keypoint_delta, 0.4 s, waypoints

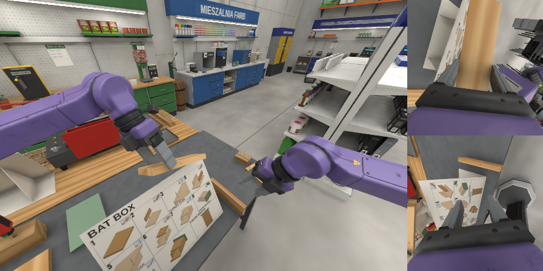R 155 396 270, -41 88 25, 79 48 -38, 55. L -117 281 265, 43 89 -16, 79 -45 -42, 69. Base. Head 0 35. Camera 671, 0 58 82, 100 0 0

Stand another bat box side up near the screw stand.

R500500500 L547589420541458538562480481 B500500500
